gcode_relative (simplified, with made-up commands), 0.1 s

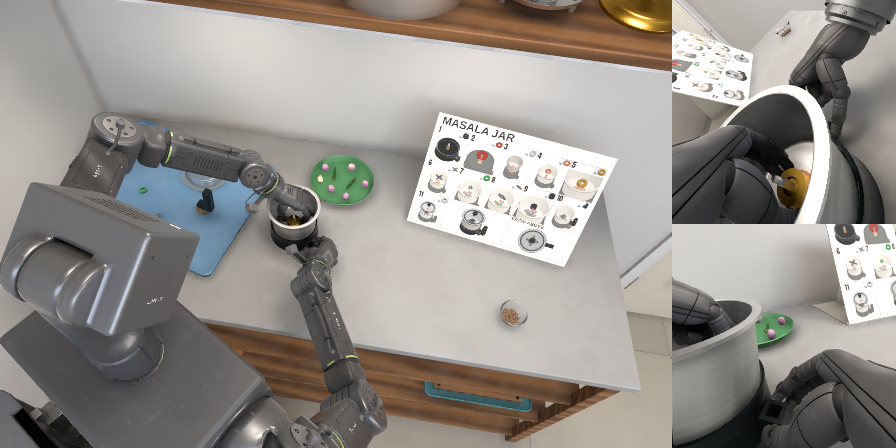R 524 131 24, 18 68 -71, 97 -25 0, 16, tips 13 23 104, 20 52 105, 5 52 105, -8 36 47, -18 35 43. L 544 209 51, 0 3 -100, -60 80 2, 34, tips 13 -16 105, 21 -64 105, 6 -63 105, -8 -36 47, -18 -35 43. Base. Camera 43 -269 1082, 45 31 -83, 62 -78 5

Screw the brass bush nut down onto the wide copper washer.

T1 G91 G1 X0.0 Y0.0 Z0.0 A0.0 B0.0 C0.0 S1.2
T2 G91 G1 X-0.7 Y0.0 Z0.5 A-0.2 B-0.1 C5.1 S34.9
T2 M100 (index) -1.0 0.8 0.3
T2 M100 (middle) 0.0 0.6 -0.9
T2 M100 (ring) 0.1 0.2 1.0
T2 M100 (little) -0.3 1.0 2.1
